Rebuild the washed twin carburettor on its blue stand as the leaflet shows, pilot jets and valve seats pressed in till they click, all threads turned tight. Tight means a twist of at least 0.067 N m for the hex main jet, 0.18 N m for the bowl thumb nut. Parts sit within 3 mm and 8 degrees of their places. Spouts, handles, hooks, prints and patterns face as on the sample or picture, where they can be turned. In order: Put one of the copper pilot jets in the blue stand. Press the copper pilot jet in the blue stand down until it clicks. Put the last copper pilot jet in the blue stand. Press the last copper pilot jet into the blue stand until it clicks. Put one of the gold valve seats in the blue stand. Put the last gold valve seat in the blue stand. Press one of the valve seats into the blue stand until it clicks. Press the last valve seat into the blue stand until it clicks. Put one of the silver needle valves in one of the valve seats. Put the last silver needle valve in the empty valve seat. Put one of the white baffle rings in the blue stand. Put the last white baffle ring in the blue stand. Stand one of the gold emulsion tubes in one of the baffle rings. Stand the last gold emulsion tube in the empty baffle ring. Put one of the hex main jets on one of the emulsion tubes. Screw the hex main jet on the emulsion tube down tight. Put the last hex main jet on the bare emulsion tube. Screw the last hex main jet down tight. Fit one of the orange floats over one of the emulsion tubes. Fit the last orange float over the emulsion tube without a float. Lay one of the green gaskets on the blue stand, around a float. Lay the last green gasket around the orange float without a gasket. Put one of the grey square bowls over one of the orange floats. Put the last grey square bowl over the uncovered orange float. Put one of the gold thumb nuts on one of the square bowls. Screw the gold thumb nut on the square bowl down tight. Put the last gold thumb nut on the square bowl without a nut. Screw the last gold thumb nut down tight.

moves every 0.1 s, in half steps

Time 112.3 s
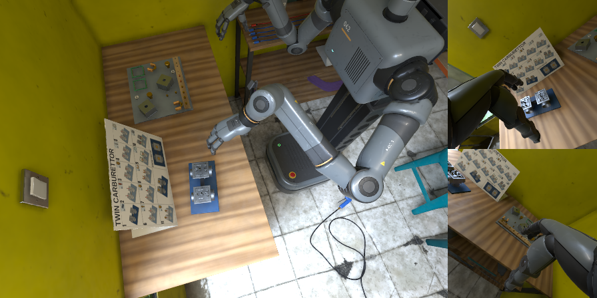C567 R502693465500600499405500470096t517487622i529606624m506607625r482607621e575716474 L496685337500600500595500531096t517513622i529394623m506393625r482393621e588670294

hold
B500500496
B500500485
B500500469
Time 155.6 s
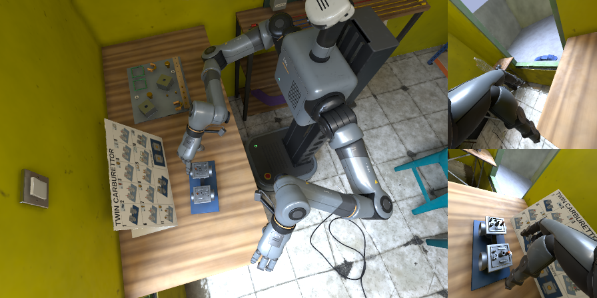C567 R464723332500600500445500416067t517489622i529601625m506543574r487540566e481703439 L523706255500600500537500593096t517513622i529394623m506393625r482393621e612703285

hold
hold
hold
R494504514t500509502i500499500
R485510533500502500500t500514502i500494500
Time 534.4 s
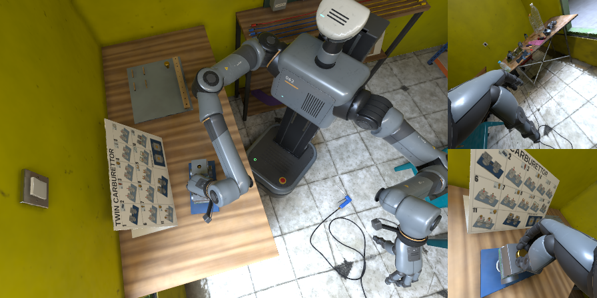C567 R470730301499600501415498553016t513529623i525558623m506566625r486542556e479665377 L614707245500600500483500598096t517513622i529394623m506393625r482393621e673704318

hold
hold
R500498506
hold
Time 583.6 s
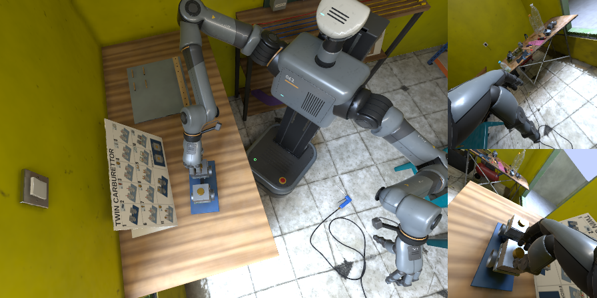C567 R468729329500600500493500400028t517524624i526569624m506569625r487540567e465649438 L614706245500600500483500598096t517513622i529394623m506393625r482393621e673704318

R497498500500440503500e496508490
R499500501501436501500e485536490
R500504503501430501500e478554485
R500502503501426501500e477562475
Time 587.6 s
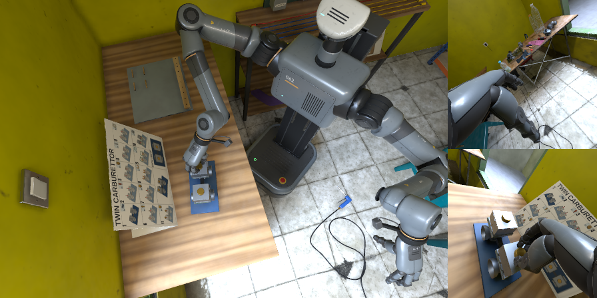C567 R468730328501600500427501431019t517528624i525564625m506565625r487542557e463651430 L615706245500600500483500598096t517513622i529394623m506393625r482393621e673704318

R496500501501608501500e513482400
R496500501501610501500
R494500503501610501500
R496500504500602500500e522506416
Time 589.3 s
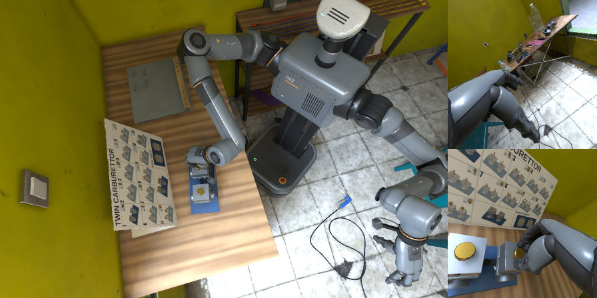C567 R467730328499600501404499528025t515524624i525566625m506567626r487542557e468649403 L614707245499600500483500598096t517513622i529394623m506393625r482393621e673704318

R501500501501394499500
R501502501499392499500t501500500i500502500r500499504e479502600
R501502501499392499500r500498506
R501496501499392499500t501502500m500499500r500498506
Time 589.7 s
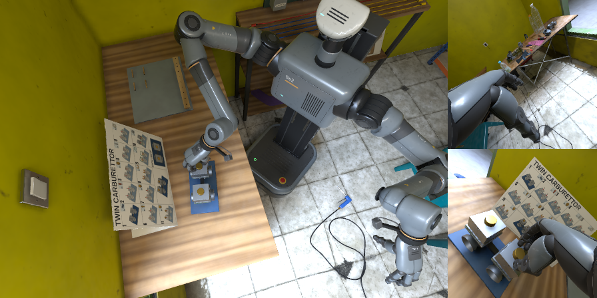C567 R468730328499600501413500451030t515523624i525568624m506570625r487541560e464650423 L614706245499600500483500598096t517513622i529394623m506393625r482393621e673704317

R500494503496394498500t501501500i500501500r500499505e499512592
R499496501496402498500t501501500r500500504
R499498501497412500500e509492538
R500500500499420499500
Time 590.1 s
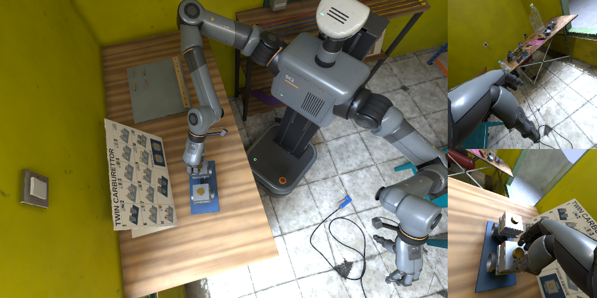C567 R468729329500600501469500405028t516524624i526569624m506569625r487540566e464650438 L614706245500600500483500598096t517513622i529394623m506393625r482393621e673704318

R499498499499430499500
R496498498499438501500
R497498500499440501500e492516491
R499502501501436501500e482540490
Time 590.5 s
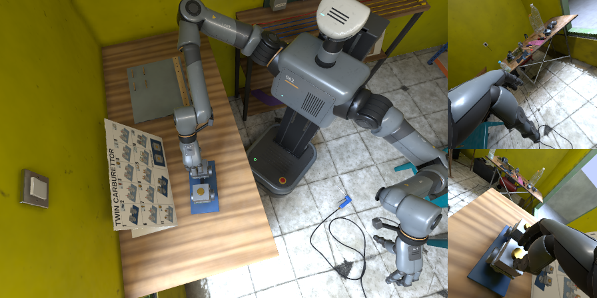C567 R468729329500600500518500402028t517524624i526569624m506569625r487540566e464650437 L615706245499600500483500598096t517513622i529394623m506393625r482393621e673704318

R498502504501428501500e478556485
R500502503501422501500
R501504501501410501500
R504506502503398500500
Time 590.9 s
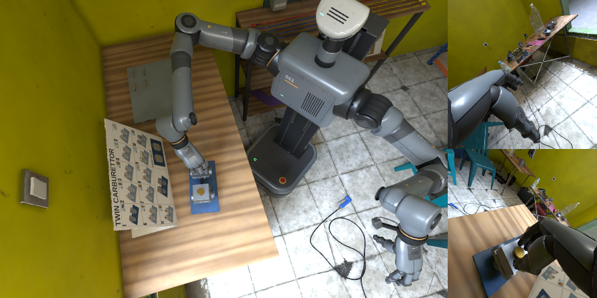C567 R468729329499600500570501429028t517524624i526569624m506569625r487540566e460660430 L614706245500600500483500598096t517513622i529394623m506393625r482393621e673704318

R504506502503402500500
R500504500501418499500
R500502500500452500500
R501502501501482501500
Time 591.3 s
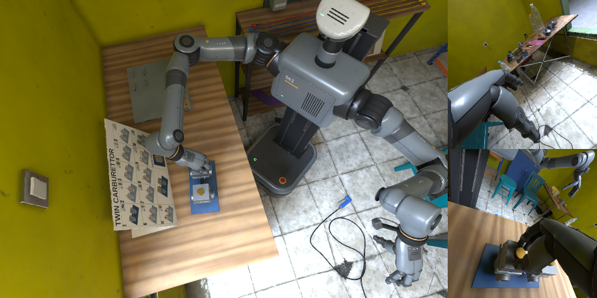C567 R468730329501600500598499479028t517524624i526569624m506569625r487540566e459667416 L614707245500600500483500598096t517513622i529394623m506393625r482393621e673704318

R500500503
hold
hold
hold
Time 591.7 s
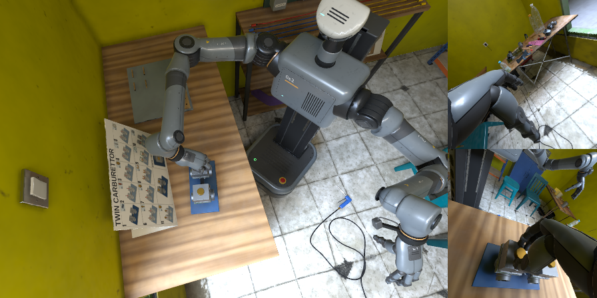C567 R468730329500600501598500481028t517524624i526569624m506569625r487540566e459667416 L614706245500600500483500598096t517513622i529394623m506393625r482393621e673704318

R500500500500504500500t500505500i500496500m500495500
R503500500500514500500
R503500500500542500500t500505500i500496500m500495500
R500500500500572500500t501500500i500496500m500500499e500474561
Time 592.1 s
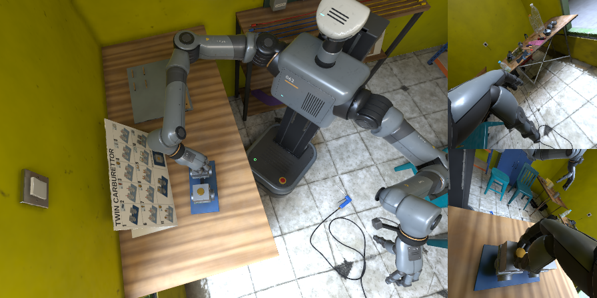C567 R468730329500600501591501459023t516526624i525566624m506565625r487540566e459667419 L614707245500600500483500598096t517513622i529394623m506393625r482393621e673704318

R501500501500590500500i500496500
R500500500499598501500t501508498i500498499m500496498
R499498499497592500500t501514496i500496498m500492498r500500497e512464563
R496494498496578498500t502519494i499493497m500490497e516460543
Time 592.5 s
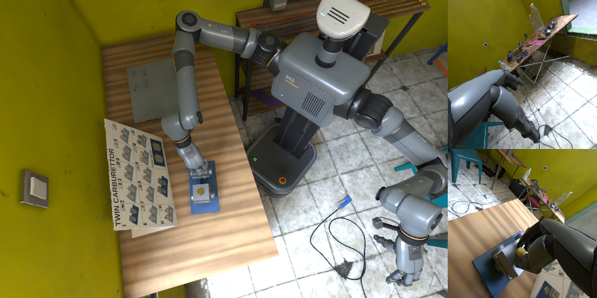C567 R469731329500600502545502411020t516529623i525565624m506566624r487540565e461659434 L615706245499600500483500598096t517513622i529394623m506393625r482393621e673704317

R494494497496570498500t503517495m500490497r500500497
R494492497497568500500i499492498r500500497
R497492497497566500500r500500497
R499494499499566499500r500500497e504490507
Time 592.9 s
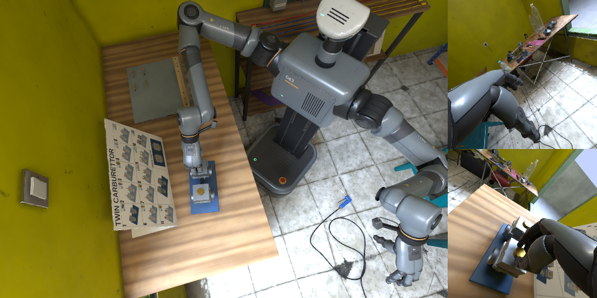C567 R468730329501600500496500400020t515529623i525565624m506564624r487540561e463655439 L614706245500600500483500598096t517513622i529394623m506393625r482393621e673704317

R499496499499572499500
R497496497500584500500r500501497
R500498497500592500500e494502459
R500506497503600500500t504512497i500495499m500496498
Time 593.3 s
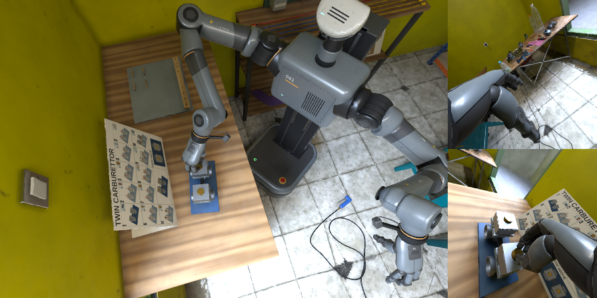C567 R468729329500600500437500422009t515535622i525560623m506561624r487541558e462654436 L614706246499600500483500598096t517513622i529394623m506393625r482393621e673704318

R500514497503606500500t502507499i500499500r500502499e498494411
R501514499503608500500t504508498m500497499e506490398
R501514499503610500500t505509498i500499500m500497499r500501500e512496393
R500514494503610500500t506509497m500497499e517504393 L499502496
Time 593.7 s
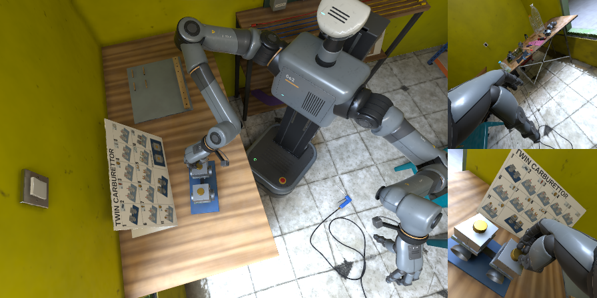C567 R467729329499600500400499492007t510536621i525559623m506559623r486543557e463652417 L615706246499600500483500598096t517513622i529394623m506393625r482393621e673704318

R500514494501608499500e521510400
R500512494501594499500i500499500r500500499e521512420
R500512497501576499500t509509498m500497499e517514440
R500512497501544499500
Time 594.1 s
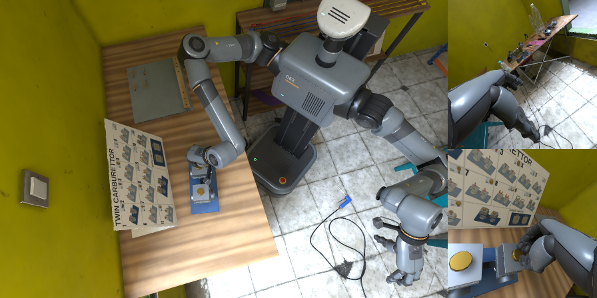C567 R468729329498600500414498552007t509537621i525559623m506561623r486543556e467654400 L615706246499600500483500598096t517513622i529394623m506393625r482393621e673704318

L496500498
R497512497
hold
Rt507509498
R499512496t507503499i500502500m500499499r500499503
R499510496500500497500t505494501i501506501m500505500r500497506
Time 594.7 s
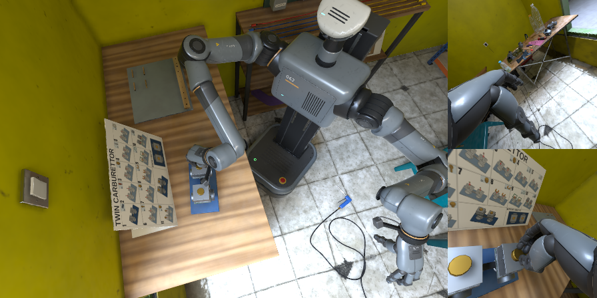C567 R468729329499600501416498554007t509537621i525560623m506561624r487542557e468654399 L615706246499600500483500598096t517513622i529394623m506393625r482393621e673704318

R499510496500496497500t504489502i501509501m500508501r500499506
R499510496501488499500t505488503i501509502m500508501r500499506
R500510497501460499500t506487503m500504501r500500505
R503510497501430499500t507487503i500501500
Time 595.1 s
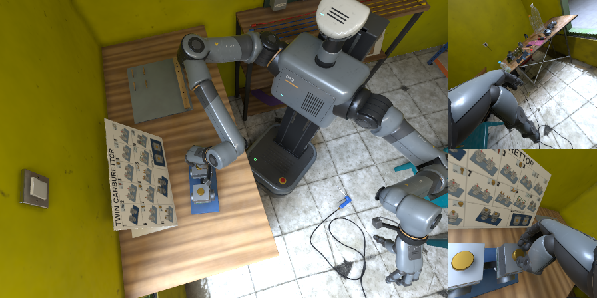C567 R467729328499600500409499541025t514527623i526569625m506569624r487540565e467654402 L615706245499600500483500598096t517513622i529394623m506393625r482393621e673704318

R503506500501410499500t507491502e481492567
R503502503501400499500t502499501
R503500506500396500500t499503500e483498593
R501502504500398500500
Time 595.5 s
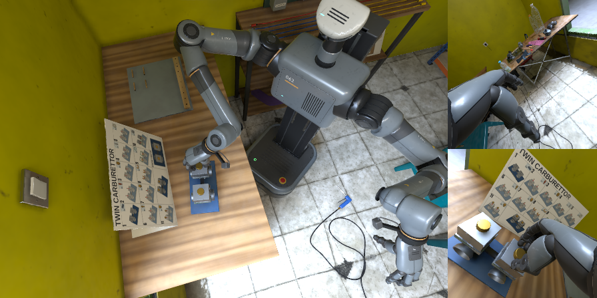C567 R468730328499600501402500480032t519521624i526569624m506569625r487540566e463653418 L615706245499600500483500598096t517513622i529394623m506393625r482393621e673704318

R501504501500410500500t498503499
R501504501500430500500
R501502501499460499500
hold
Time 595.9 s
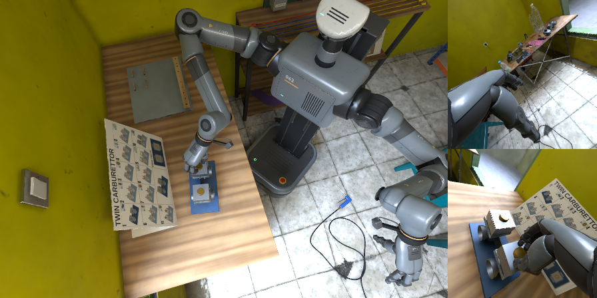C567 R468730329499600501431500427028t517524623i526569624m506569625r487540566e462655432 L614706245500600500483500598096t517513622i529394623m506393625r482393621e673704318

hold
R500500500500500500500
hold
hold
R499500499t500503500i500498500m500497500
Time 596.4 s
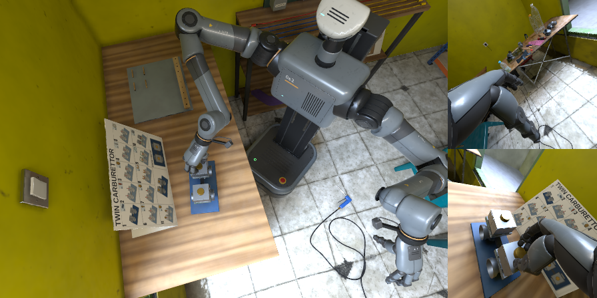C567 R468731328499600501432500427028t517524623i526569624m506569625r487540566e462655432 L614706245500600500483500598096t517513622i529394623m506393625r482393621e673704318

R499500499501502499500t500504500i500497500m500495500
R499500499t500504500i500497500m500495500
R499500499500502500500t500499500i500496500m500495500
Rm500500499
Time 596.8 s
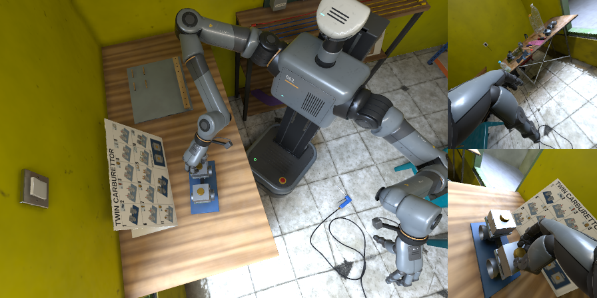C567 R468731328500600501431501428023t516526624i525566624m506565625r487540566e462655431 L614706245500600500483500598096t517513622i529394623m506393625r482393621e673704318

Rt501502499i500501500m500499499
R501500501500502500500t501514497i500497499m500495498r500500499
R501500501500504500500t502523494i499492498m500490497r500500497
R500500500500516500500t502521494m500490496e502492487
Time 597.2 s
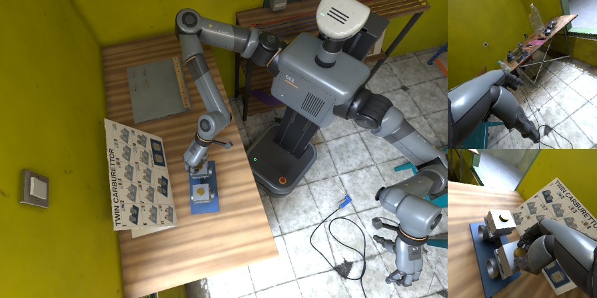C567 R468731328500600501430501429020t516528623i525565624m506564624r487540565e462655431 L614706245500600500483500598096t517513622i529394623m506393625r482393621e673704318

R499500499500528500500i499491497m500489496r500500497
R497500500500534500500r500500497
R497500500500536500500t505522493i499491497m500488495r500500497
R497498500500536500500t506525492i499490497m500487495r500500497
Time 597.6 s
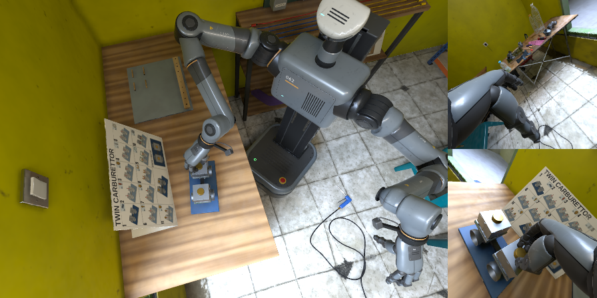C567 R468731328500600501415500447019t513528623i525564624m506564624r487540561e462654425 L615706245499600500483500598096t517513622i529394623m506393625r482393621e673704318

R497498500500538500500t508528490i499489497m500486494r500500497
R497500500500538500500
R499500501501536501500r500501498e507492463
R499500501501536501500t510528490
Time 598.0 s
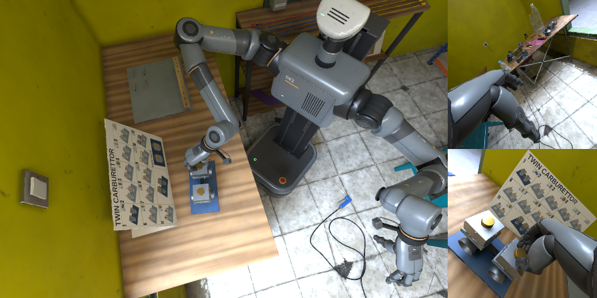C567 R468731328500600501405500469018t512528623i525563624m506563624r487540558e463653418 L615706245499600500483500598096t517513622i529394623m506393625r482393621e673704318

R499500501500538500500
R499500501500538500500t511528490r500501499
R499500501500534500500
R499500501500522500500
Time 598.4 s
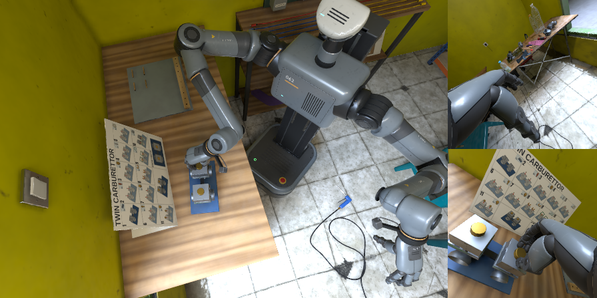C567 R468731328500600501400500495018t512528623i525563624m506563624r487542557e464653411 L614706245500600500483500598096t517513622i529394623m506393625r482393621e673704318

Rt513528490r500501499
hold
hold
Rt511522493i499492497m500489495
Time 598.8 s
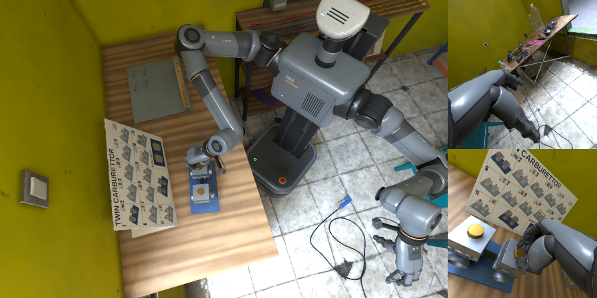C567 R468731329500600501400500501018t513528623i525564624m506562624r486543556e464654411 L614706245499600500483500598096t517513622i529394623m506393625r482393621e673704318

Rt502508498i500497499m500497499
Rt498500500i500499500m500502501
R497500497500502500500t498499500i500500499m500503501
Rt499499500i500501500m500504500
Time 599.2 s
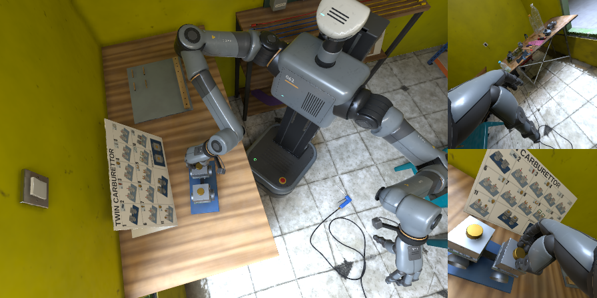C567 R467731329500600501400500502022t511526623i525565624m506563625r486543556e464654411 L614706245499600500483500598096t517513622i529394623m506393625r482393621e673704318

Rt500499500i500502500m500504500
Rt501495500i501506501m500506500r500499502
Rt504490499i501511500m500511500r500498506
Rt505488500i501513500m500512500r500497506
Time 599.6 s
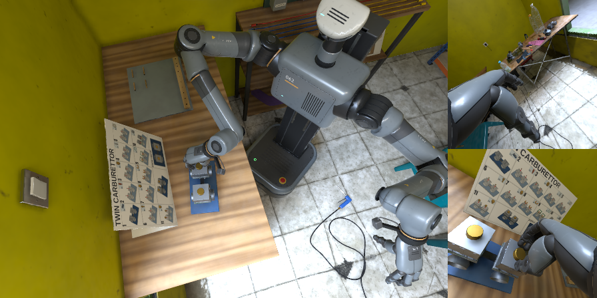C567 R467731328500600501400500502034t512520623i526571625m506571625r487542558e464654411 L614706245500600500483500598096t517513622i529394623m506393625r482393621e673704318

Rt504492500i501509500m500509500r500498506
Rt502497500r500500505
Rt501500500r500500504
hold
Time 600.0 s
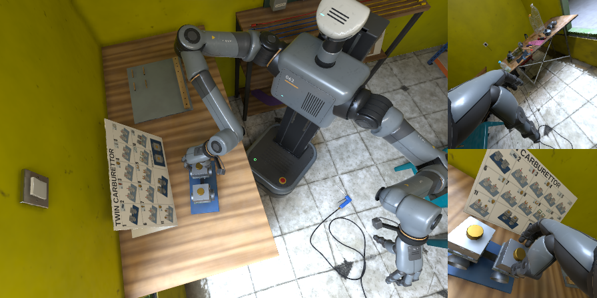C567 R467731328500600501400500502050t516513623i527580625m506580625r487540566e464654411 L614706245500600500483500598096t517513622i529394623m506393625r482393621e673704318

hold
hold
R500498500
R500496500
R500486500
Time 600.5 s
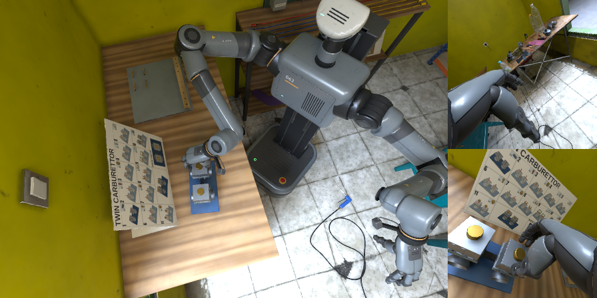C567 R467730328500600501400500502050t517513623i527580625m506580625r487540566e464653411 L614706245500600500483500598096t517513622i529394623m506393625r482393621e673704318

R500472500500498500500
R503458503500486500500
R504450504500474500500e502476537
R504450507500460500500e501478551
